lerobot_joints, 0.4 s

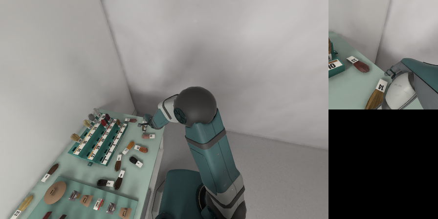R joints -49 33 122 -18 38, 400 434 32, -14 40 -90, 95 33 0, 71, tips 15 -12 123, 16 104 124, 6 43 74. Torso joints 478. Base. Head 13 50. Camera 15 191 715, 63 15 -77, 23 -97 0
{"j1.pos": -48.5, "j2.pos": 32.5, "j3.pos": 121.8, "j4.pos": -18.0, "j5.pos": 38.0, "grip.pos": 74, "thumb_x.pos": 15.3, "thumb_y.pos": -11.9, "thumb_z.pos": 122.8, "index_x.pos": 15.6, "index_y.pos": 104.1, "index_z.pos": 124.3, "middle_x.pos": 6.2, "middle_y.pos": 43.2, "middle_z.pos": 74.0, "t1.pos": 477.8, "forward.pos": 0.0, "left.pos": 0.0, "turn_left.pos": 0.0, "pan.pos": 13.3, "tilt.pos": 50.0}

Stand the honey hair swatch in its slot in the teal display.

{"j1.pos": -48.5, "j2.pos": 31.2, "j3.pos": 121.9, "j4.pos": -16.7, "j5.pos": 38.0, "grip.pos": 74, "thumb_x.pos": 15.4, "thumb_y.pos": -12.0, "thumb_z.pos": 122.7, "index_x.pos": 15.4, "index_y.pos": 105.7, "index_z.pos": 123.6, "middle_x.pos": 6.2, "middle_y.pos": 43.3, "middle_z.pos": 73.3, "t1.pos": 477.8, "forward.pos": 0.0, "left.pos": 0.0, "turn_left.pos": 0.0, "pan.pos": 13.4, "tilt.pos": 50.0}
